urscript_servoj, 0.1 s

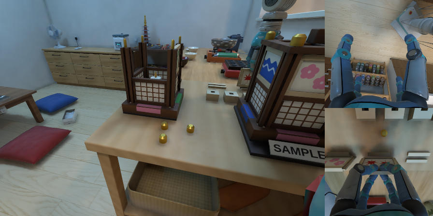R joints 59 106 -86 81 113 -64 -7, 329 -683 83, 0 0 -100, 99 -17 0, 11, tips 0 -12 122, 12 0 123, 0 13 123, -13 0 122. L joints 111 102 -81 115 -62 103 -51, 338 407 332, 0 0 -100, 0 -100 0, 126, tips 0 73 123, 73 0 123, 0 -73 123, -73 0 123. Torso joints 393. Base. Head -41 30. Camera 146 -59 230, 66 -57 -50, -65 -76 0
servoj([1.0215, 1.8460, -1.4998, 1.4203, 1.9744, -1.1169, -0.1172]) # right
rq_move(233) # right
set_thumb([0.000, -0.012, 0.122]) # right
set_index([0.012, 0.000, 0.123]) # right
set_middle([0.000, 0.013, 0.123]) # right
set_ring([-0.013, 0.000, 0.122]) # right
servoj([1.9329, 1.7801, -1.4203, 2.0154, -1.0768, 1.7984, -0.8895]) # left
rq_move(0) # left
set_thumb([0.000, 0.073, 0.123]) # left
set_index([0.073, 0.000, 0.123]) # left
set_middle([0.000, -0.073, 0.123]) # left
set_ring([-0.073, 0.000, 0.123]) # left
set_torso([0.393])
set_base([0.000, 0.000, 0.0000])
set_head([-0.7109, 0.5221])

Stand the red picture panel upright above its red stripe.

servoj([1.0650, 1.8717, -1.4532, 1.4406, 1.9519, -1.2012, -0.0855]) # right
rq_move(255) # right
set_thumb([0.000, 0.006, 0.111]) # right
set_index([-0.016, 0.000, 0.103]) # right
set_middle([0.000, -0.014, 0.104]) # right
set_ring([0.013, 0.000, 0.104]) # right
